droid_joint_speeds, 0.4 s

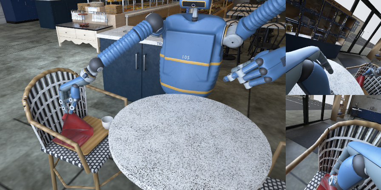R joints 109 -23 -44 77 29 -22 72, 875 -464 706, 31 5 -95, 19 -98 1, 0, tips 28 64 197, 30 88 199, 11 72 101, -19 69 90. L joints 154 35 -7 92 45 -54 -45, 681 345 1018, -14 -81 -57, -98 17 0, 54, tips 27 -20 198, 27 -130 200, 11 -70 120, -18 -65 107. Torso joints 54. Camera 1571 354 1345, -79 -39 -48, -45 90 1

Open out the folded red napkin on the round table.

[0.55, 0.11, 0.35, 0.14, -0.67, -0.14, 0.12, 1.00, 0.000, 0.000, 0.000, 0.000, 0.000, 0.000, 0.000, 0.000, 0.000, 0.000, 0.000, 0.000, 0.00, 0.00, 0.00, 0.00, 0.00, 0.00, 0.00, 0.65, 0.000, 0.000, 0.000, 0.000, 0.000, 0.000, 0.000, 0.000, 0.000, 0.000, 0.000, 0.000, -0.001]
